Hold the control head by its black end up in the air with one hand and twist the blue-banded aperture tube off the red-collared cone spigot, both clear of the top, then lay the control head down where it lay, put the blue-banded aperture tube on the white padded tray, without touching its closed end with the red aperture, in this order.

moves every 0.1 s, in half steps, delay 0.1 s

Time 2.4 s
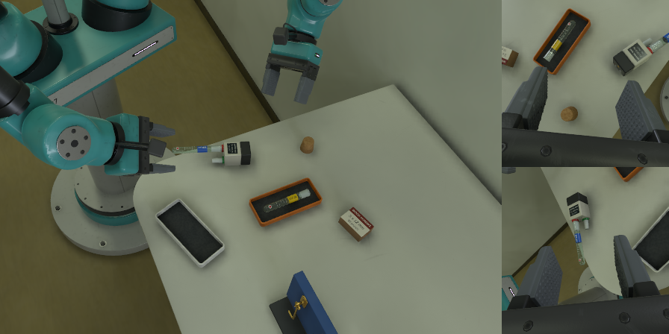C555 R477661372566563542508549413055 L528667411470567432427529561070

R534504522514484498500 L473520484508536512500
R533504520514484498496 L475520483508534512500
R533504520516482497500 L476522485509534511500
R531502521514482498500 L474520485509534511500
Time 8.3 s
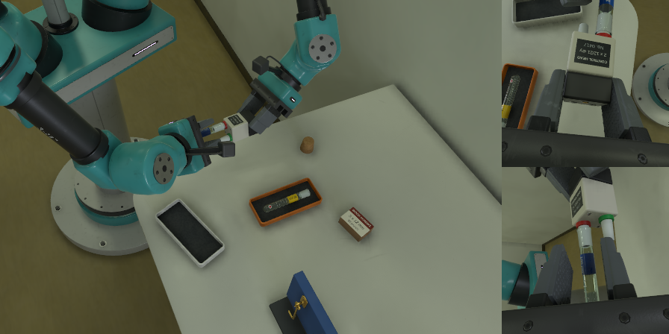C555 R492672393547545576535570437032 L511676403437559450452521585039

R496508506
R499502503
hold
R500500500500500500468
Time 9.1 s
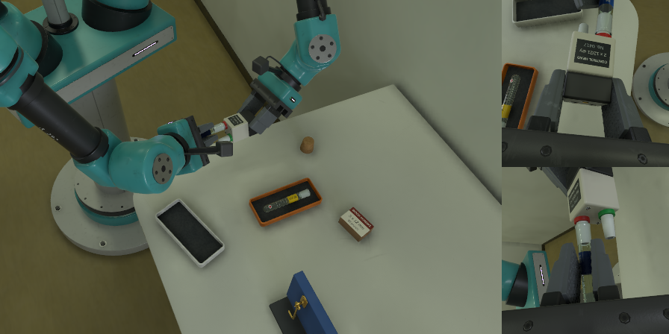C555 R492673394547545576535570437014 L511676403437559450452521585039

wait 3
R500500500495500498500 L500500500502500504500
R500500500489500496500 L500500500504500505500
R498500501483500492500 L499500503510500508500
R498500501477500488500 L499500503516500510500
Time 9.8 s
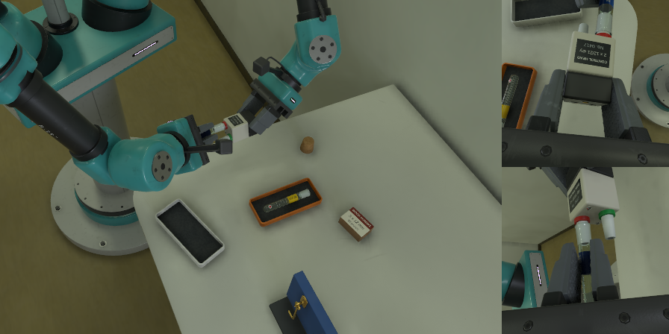C555 R492673394547547574536567435013 L511677403436559451451519585039

R498500501473500484500 L499500503521500513500
R497500499472500482500 L498500501522500514500
R497500499471500484500 L498500501522500514500
R498498501471500484500 L501500502522500514500
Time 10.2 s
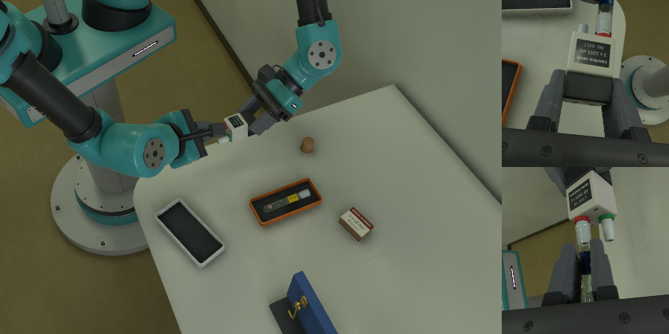C555 R491673394553554565543549424013 L511677404431560460451502587039

R498500501474500485500 L501500502519500513500
R496500500475498487500 L501500502518498511500
R496500500480498489500 L501500502512498508500
R498500501489500494500 L498500501507500506500
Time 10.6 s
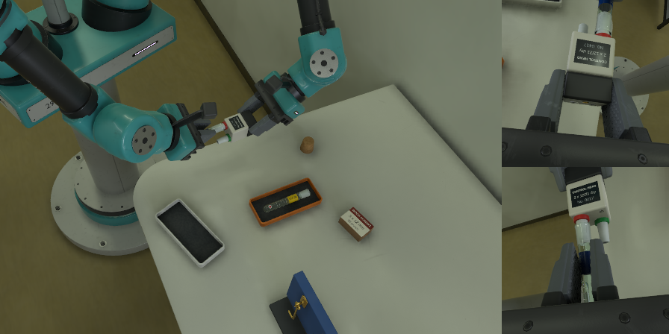C555 R491673394560560553547527416013 L511677404426560470451483586039

R498502501495500498500 L500500500
hold
R501500502
hold
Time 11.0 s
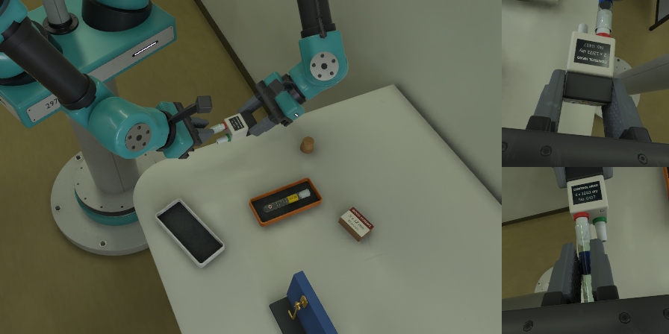C555 R490673394561561550548521415013 L511677404424559472452479585039

R500500500
R495500498 L503500501
R489500494 L506500504
R480500489 L510498507
R476500486 L511500506
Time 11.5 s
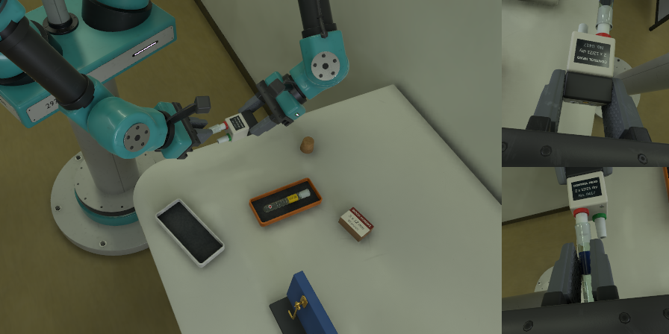C555 R489673393561561550548521415013 L511678404424559471452479585039

R486500489499502503500 L506504504498502501500
R497500488499504507500 L501510502497508499500
R502500484497510512500 L497518499495514498500
R501502478495514518500 L496526495490520498500
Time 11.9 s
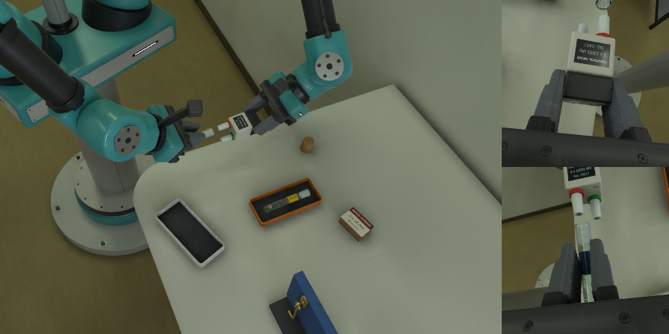C555 R486673391561563549546522414013 L513679405424559473454480587039

R502502475495518522500 L494534496488524497500
R502504471494522525500 L494540496487528495500
R503504468491524524500 L494542496487528495500
R502504471490524522500 L494544496487528495500
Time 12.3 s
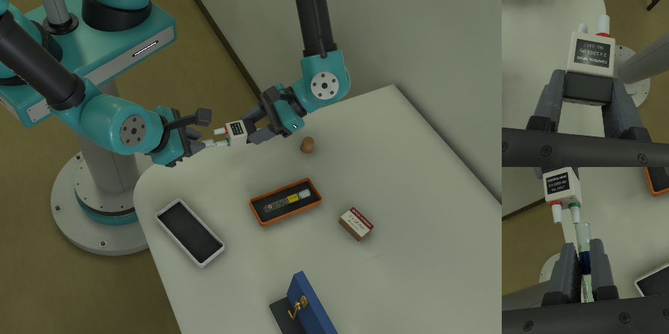C555 R486673385556574538531524408013 L512686405421559481470489595039

R503504472489524520500 L494550496488526497500
R502504471489526518500 L497554497489524496500
R498506472487528515500 L497548499
R499508474485528511500 L499538498497504499500
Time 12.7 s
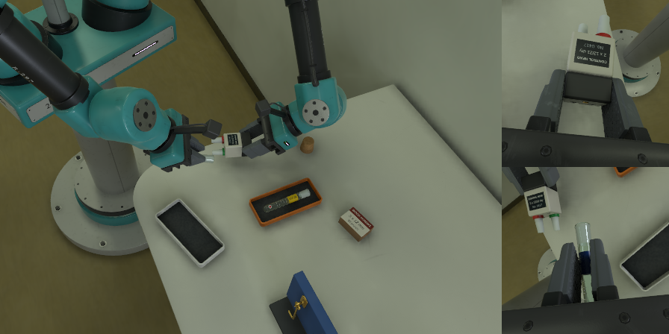C555 R487674378549585521509519402013 L511697404420560492489499599039

R500508480486524508500 L500526500
R499508483487522506500 L500516500
R498508481486524502500 L500510500
R497510479486526498500 L500506500
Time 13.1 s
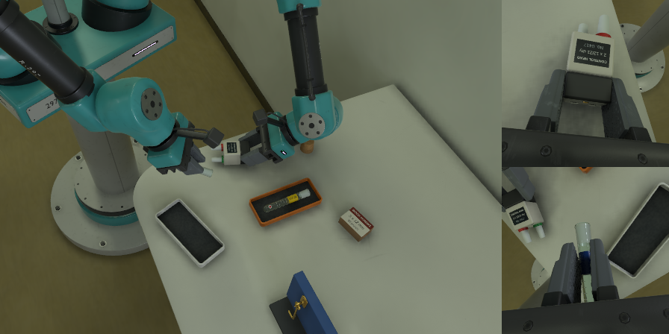C555 R487676373545589503489509401013 L510703404420560493491500600039

R497512479485528496500 L500502500500500500525
R497514479484528494500
R497514479485528491500
R495514478484530490500
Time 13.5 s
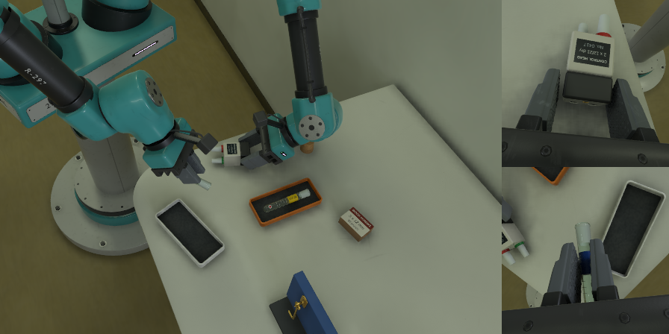C555 R486679368547586481467497406013 L510704404420560493491500600058

R495516480485530487500 L503496501
R495516480485528487500 L507486501
R493516479485528487500 L512470501
R491516480487528486500 L520448504
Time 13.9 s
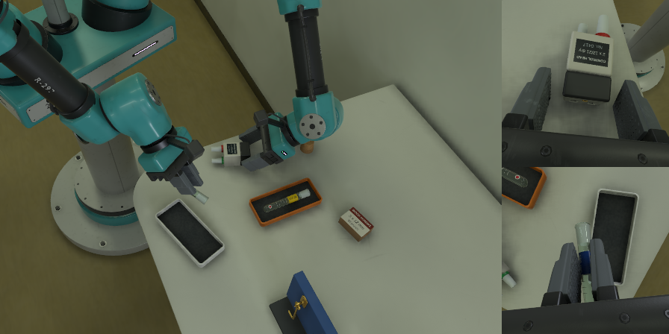C555 R486681364549579463449492415013 L511702404420560493491500600064

R493516479487528486500 L524430514
R493516479487530486500 L524420533
R492516482488528488500 L517422552
R493514484491524489500 L512428556
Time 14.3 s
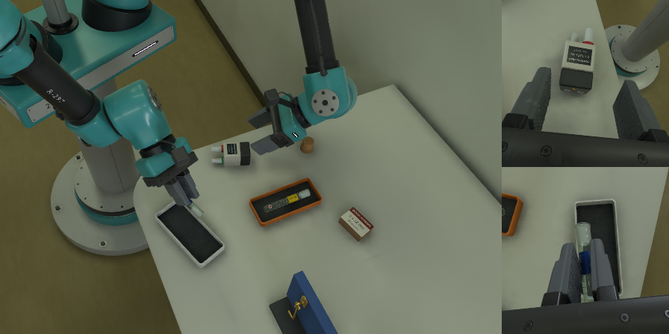C555 R484685360547570446430491429013 L516688408421560493491500600064

R493512485491522489500 L509436553
R495508489492516493500 L506456539
R498506495496508495500 L504476523
L501490508
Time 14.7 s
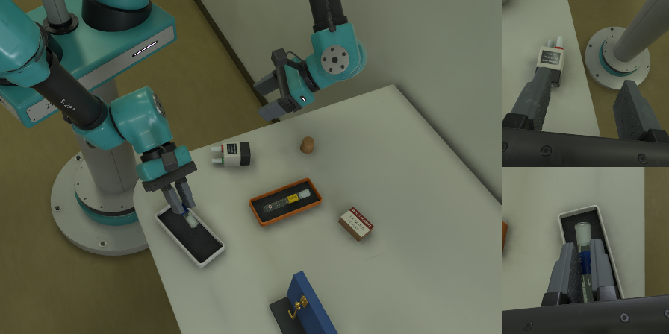C555 R482687357543562434420493441013 L518675418421560492491501600064

hold
R500500500
hold
R501502497
R506506493
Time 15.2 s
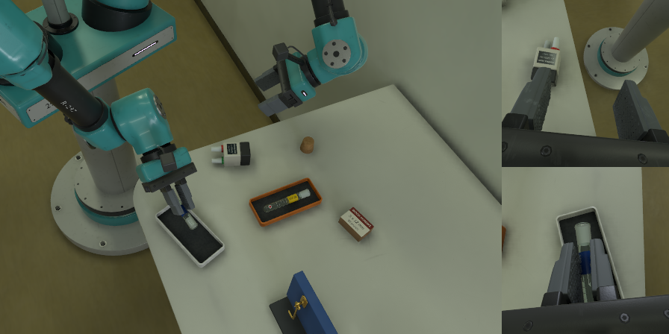C555 R482688356543561433419493442013 L518674420420560493491500600064

R509516487
R516528477 L501500502
R520538471
R515542480 L500500500
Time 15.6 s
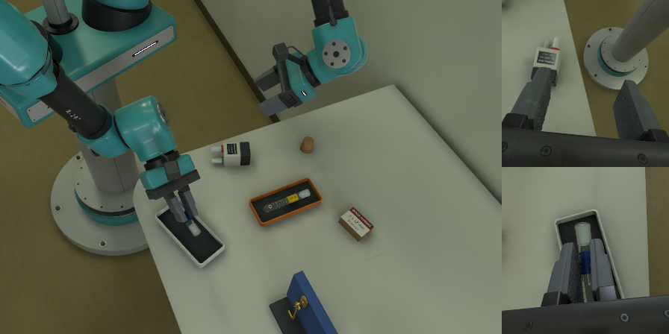C555 R485691353542561433419493442013 L518674420420560493491500600064

R507538490
R501528497
R500520500
R501514502
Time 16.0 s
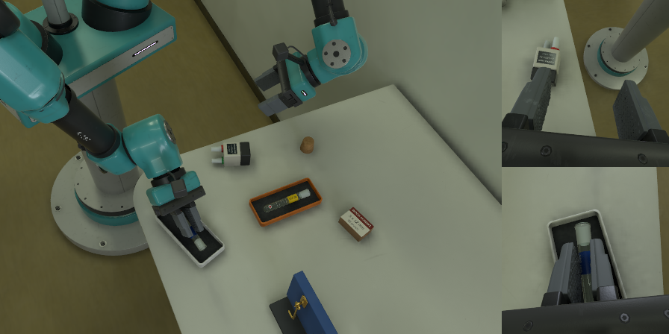C555 R487699350542561433419493442013 L518674420420560493491500600064

R500510500
R500506500
hold
hold
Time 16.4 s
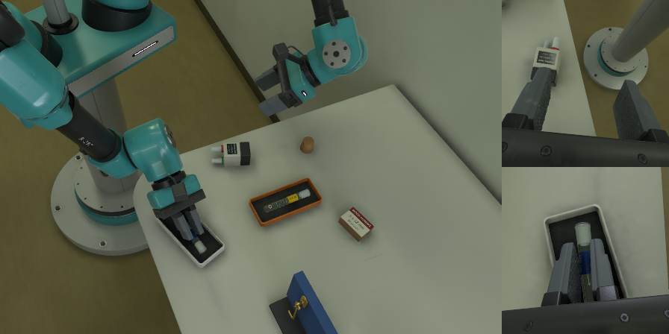C555 R487702350543561433419493442013 L518674420420560493491500600064

R500500500500500500515
hold
hold
hold
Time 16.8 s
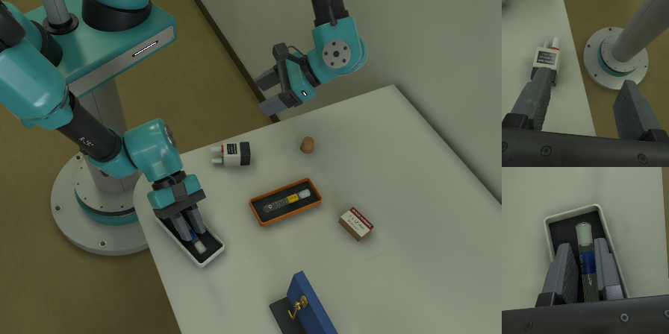C555 R487702350543561433419493442025 L518674420420560493491500600064

hold
R500492500
R500480500
R497460503
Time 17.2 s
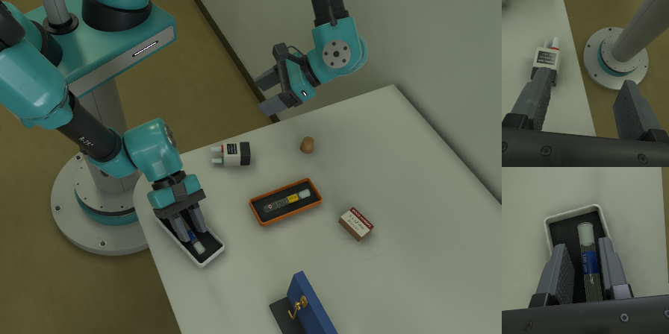C555 R487700350543561433419493442028 L518674420420560493491500600064

R493438508
R480426520
R466420533500500500532
R462422537
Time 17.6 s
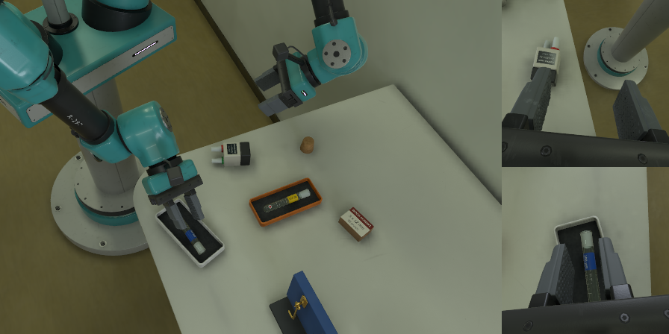C555 R484689353543561433419493442028 L518674420420560493491500600064

R465430533
R472446526
R481466517
R493484508
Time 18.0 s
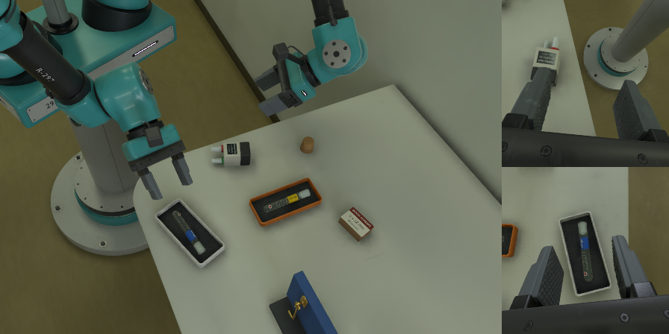C555 R477674360543561434419493442056 L518674420420560493491500600064

hold
R500500500
hold
hold
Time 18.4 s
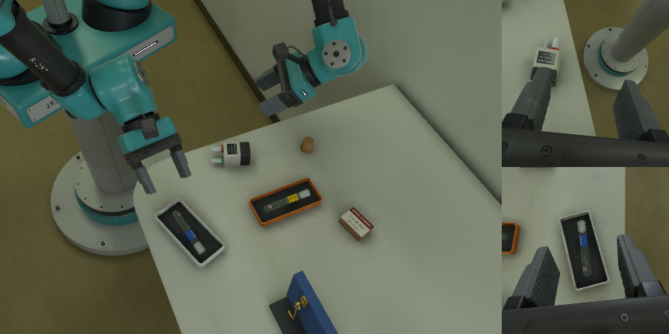C555 R476672361543561433419493442060 L518674420420560493491500600064

hold
hold
hold
hold
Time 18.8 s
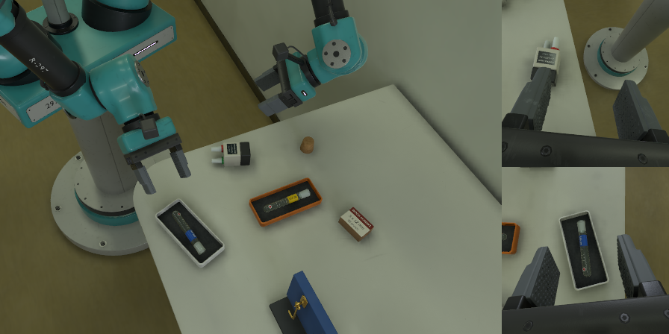C555 R476672361543561433419493442060 L518674420420560493491500600064

hold
hold
hold
hold
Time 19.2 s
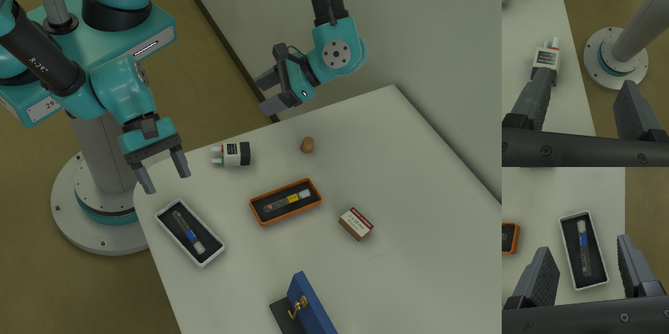C555 R476672361543561433419493442060 L518674420420560493491500600064

done
